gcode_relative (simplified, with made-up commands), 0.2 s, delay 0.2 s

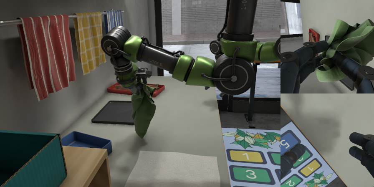R 359 -301 80, 37 0 -93, 93 1 37, 65, tips 0 -42 145, 12 41 147, -12 41 147. L 442 204 247, 21 -82 -53, -13 51 -85, 0, tips 0 8 146, 12 -7 148, -12 -7 147. Base. Camera -120 883 515, 61 -72 -33, -78 -62 -6

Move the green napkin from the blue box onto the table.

T1 G91 G1 X0.2 Y0.3 Z0.0 A0.0 B0.0 C0.0 S65.7
T2 G91 G1 X0.3 Y0.4 Z-0.2
M100 (base) -3.8 -56.2 3.4
